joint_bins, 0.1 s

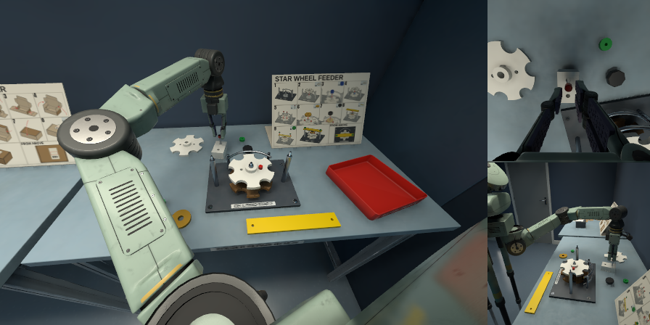R joints -21 112 88 74 68 97 -22, 782 -183 97, 0 -1 -100, -53 -85 1, 23. Torso joints 607. Base. Head -25 43. Camera 231 -35 461, 66 -31 -69, -43 -90 0

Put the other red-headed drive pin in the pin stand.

127 131 124 132 126 131 132 48 128 128 128 128 128 128
